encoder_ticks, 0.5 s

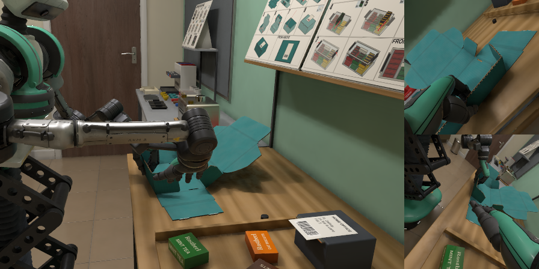R joints 46 78 -40 90 117 -82 -84, 437 -384 105, 0 0 -100, 3 100 0, 29, tips 59 102 75, 26 140 101, 4 153 102, -17 139 103, -39 122 87. L joints 26 22 -53 126 -1 -90 47, 399 1 31, 2 0 -100, -98 19 -2, 0, tips 15 -40 124, 20 -55 125, 4 -50 125, -12 -46 120, -28 -50 109. Torso joints 216. Base. Camera 313 -1041 459, 24 93 -28, 97 -24 3
2566,2937,1594,3072,3382,1116,1092,29,59,102,75,26,140,101,4,153,102,-17,139,103,-39,122,87,2340,2301,1443,3478,2039,1025,2586,0,15,-40,124,20,-55,125,4,-50,125,-12,-46,120,-28,-50,109,216,0,0,2048

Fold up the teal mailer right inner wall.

2488,2938,1570,3052,3389,1194,1025,28,55,104,74,26,143,97,4,153,102,-17,142,100,-40,121,87,2412,2255,1514,3437,2210,937,2496,0,13,-64,112,20,-41,119,5,-43,121,-12,-45,120,-28,-51,109,216,0,0,2048
